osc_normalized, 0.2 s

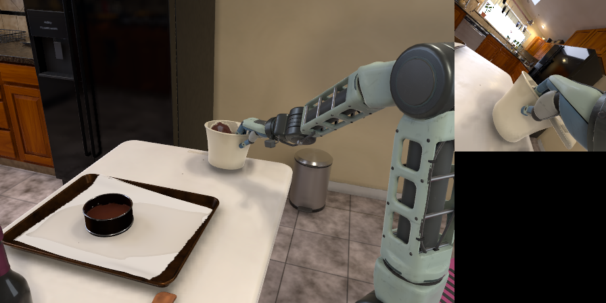R 297 -644 105, 20 -49 -85, 31 -79 53, 0, tips 13 33 104, 17 46 105, 4 41 106, -10 40 101, -23 41 91. Camera 810 227 554, -43 -80 -43, -89 46 3

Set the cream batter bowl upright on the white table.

[-0.004, -0.001, -0.050, 0.000, 0.000, 0.000, 1.00, 0.000, 0.000, 0.000, 0.000, 0.000, 0.000, 0.000, 0.000, 0.000, 0.000, 0.000, 0.000, 0.000, 0.000, 0.000]
